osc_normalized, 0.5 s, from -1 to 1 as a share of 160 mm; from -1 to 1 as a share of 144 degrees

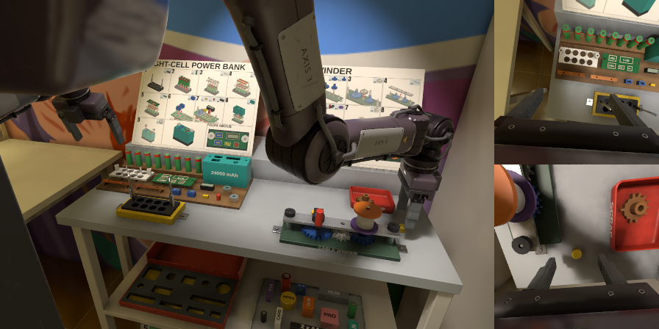R 413 -552 48, 0 0 -100, 100 -5 0, 70. L 409 217 184, 34 0 -94, 0 -100 0, 110. Base. Camera -238 -291 457, 89 16 -43, 19 -98 1

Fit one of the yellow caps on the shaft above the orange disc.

[0.002, 0.007, -0.062, 0.000, 0.000, 0.000, 0.39, 0.000, 0.000, 0.000, 0.000, 0.000, 0.000, -1.00, 0.000, 0.000, 0.000]
